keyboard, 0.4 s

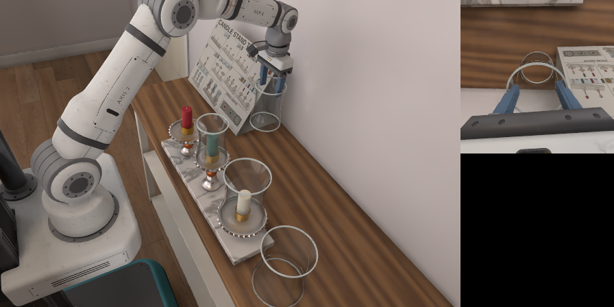R 163 612 928, 0 100 0, -56 0 83, 67. Base. Camera 865, 4 70 71, 100 -6 0

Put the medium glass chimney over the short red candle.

> a75 r54 s21 z3
